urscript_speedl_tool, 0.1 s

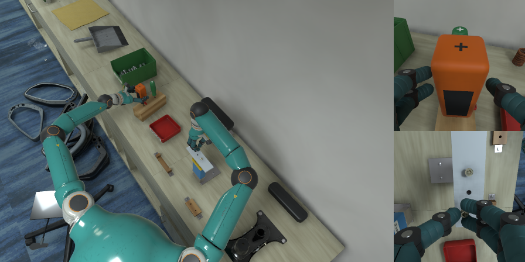R 22 1105 720, 0 100 -1, -81 0 -59, 0, tips 0 -7 145, 12 9 147, -12 9 147. L -280 1183 1098, 59 46 66, 75 1 -66, 62, tips 0 40 145, 12 -39 147, -12 -39 146. Base. Camera 1355, 1 81 59, 100 -1 0

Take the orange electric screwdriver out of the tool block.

speedl(in_tool([0.000, 0.000, 0.000, 0.00, 0.00, 0.00]), a=5) # right
rq_move(255) # right
set_thumb([0.000, 0.000, 0.000]) # right
set_index([0.000, 0.000, 0.000]) # right
set_middle([0.000, 0.000, 0.000]) # right
speedl(in_tool([0.000, 0.000, 0.000, 0.00, 0.00, 0.00]), a=5) # left
rq_move(130) # left
set_thumb([0.000, 0.000, 0.000]) # left
set_index([0.000, 0.000, 0.000]) # left
set_middle([0.000, 0.000, 0.000]) # left
set_base([0.000, 0.000, 0.00])
